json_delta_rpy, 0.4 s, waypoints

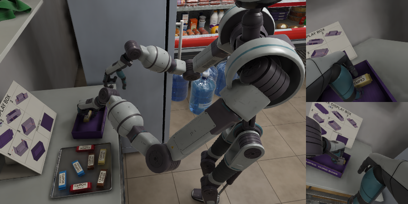R 670 -175 140, -2 10 -99, 100 8 -1, 56, tips 22 6 153, 21 110 155, 9 54 93. L 809 -27 29, 24 -14 -96, -96 -16 -21, 25, tips 22 -26 152, 22 -88 154, 9 -55 90. Base. Camera 276 881 948, 12 -75 -65, -99 -15 -1

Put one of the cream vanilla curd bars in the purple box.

{"right": {"position": {"x": 0.3, "y": 0.0, "z": -0.2}, "thumb": {"thumb_x": 0.1, "thumb_y": 0.0, "thumb_z": 0.0}, "index": {"index_x": 0.0, "index_y": 0.7, "index_z": 0.2}, "middle": {"middle_x": -0.5, "middle_y": 0.1, "middle_z": -0.1}}, "left": {"position": {"x": -3.3, "y": -0.2, "z": 18.9}, "rotation": {"roll": 0.0, "pitch": 0.0, "yaw": 0.3}, "grip": 0.17, "thumb": {"thumb_x": -0.2, "thumb_y": -4.0, "thumb_z": 0.8}, "index": {"index_x": -0.1, "index_y": 3.0, "index_z": 0.0}, "middle": {"middle_x": 0.0, "middle_y": 1.3, "middle_z": -1.8}}}
